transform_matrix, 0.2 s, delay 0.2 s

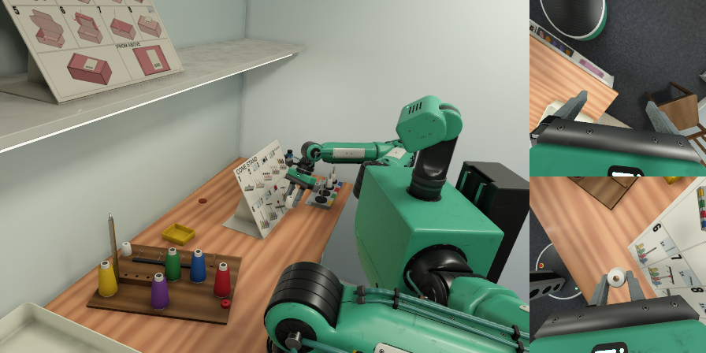R 276 -493 164, 32 27 -91, 65 -76 1, 32. L 432 488 385, 0 0 -100, 0 100 0, 110. Base. Camera 516 779 881, -9 -90 -43, -99 6 8
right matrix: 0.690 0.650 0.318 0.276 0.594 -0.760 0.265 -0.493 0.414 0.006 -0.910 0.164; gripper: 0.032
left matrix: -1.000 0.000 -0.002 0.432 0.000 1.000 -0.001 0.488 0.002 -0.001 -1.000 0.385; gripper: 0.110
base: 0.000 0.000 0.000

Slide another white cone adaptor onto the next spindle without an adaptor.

right matrix: 0.692 0.650 0.315 0.217 0.594 -0.760 0.263 -0.578 0.410 0.005 -0.912 0.174; gripper: 0.023
left matrix: -1.000 0.000 -0.002 0.433 0.000 1.000 0.000 0.488 0.002 0.000 -1.000 0.385
